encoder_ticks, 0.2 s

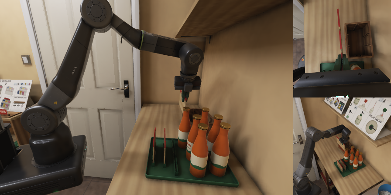R joints 7 40 61 21 72 102, 665 -56 210, 17 33 -93, 91 -42 2, 3. Torso joints 463. Base. Camera 281 -590 414, 31 90 -29, 94 -33 -1
2125,2499,2740,2289,2872,3212,3,463,0,0,2048

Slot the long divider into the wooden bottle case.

2129,2584,2597,2291,2932,3230,0,463,0,0,2048
